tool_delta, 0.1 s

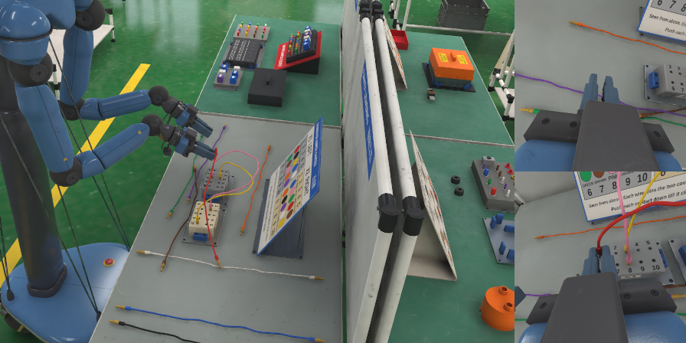R -96 1072 1669, 89 46 -1, -5 8 -100, 8. L -120 1090 1850, 81 58 -9, -11 0 -99, 12. Base. Camera 1189, 3 56 83, 100 -6 0

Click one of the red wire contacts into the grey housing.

R492503529491500496492 L500500500 B500500500
